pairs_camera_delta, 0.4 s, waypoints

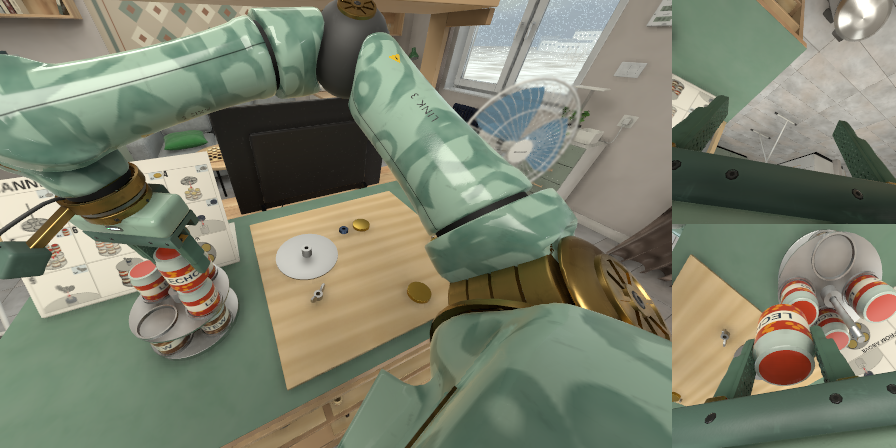R -231 56 341, 3 65 76, -99 -8 11, 54. L -459 218 16, -33 53 78, -61 50 -61, 110. Base. Head -52 39. Camera 488, 0 -78 -63

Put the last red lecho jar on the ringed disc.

R: position x=-71 y=+57 z=+6 rotation rx=-0.3 ry=+3.5 rz=+3.3 grip=-13 | L: position x=+0 y=+0 z=+0 rotation rx=+0.1 ry=+0.0 rz=+0.0 | base forward=+0 left=+0 turn_left=+0.0
